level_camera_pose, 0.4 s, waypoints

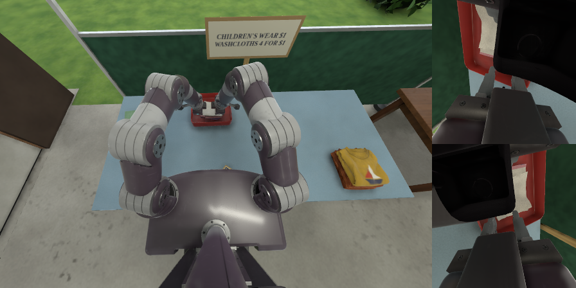R 9 728 569, -12 90 42, -2 -43 90, 38. L -96 729 566, 3 91 42, 1 42 -91, 38. Base. Camera 836, 0 91 42, 100 0 0
R502682392488590542498457590038 L476682391503591542501542409038 B500500500

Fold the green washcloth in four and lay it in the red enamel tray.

R499677389490596525502475597041 L463677389503596526498526404041
